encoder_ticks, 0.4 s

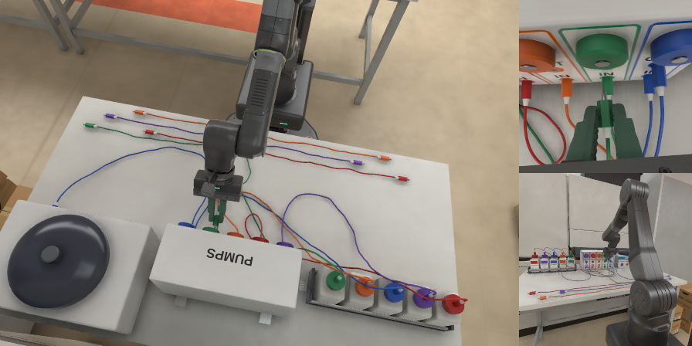R joints 0 32 82 3 37 -5, 663 -60 113, 49 3 -87, 5 -100 -1, 14. Torso joints 347. Base. Camera 967 61 972, -46 -4 -89, -20 98 6
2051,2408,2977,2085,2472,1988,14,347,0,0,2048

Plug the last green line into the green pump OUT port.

2043,2440,2971,2051,2443,2045,0,347,0,0,2048
